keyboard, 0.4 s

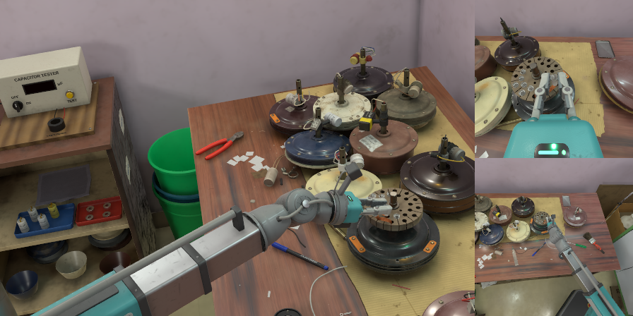R 189 868 987, 91 32 27, 28 1 -96, 11. Camera 1811, -7 58 81, 99 13 0

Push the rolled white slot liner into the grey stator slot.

> d34 r2 w6 e1 x11
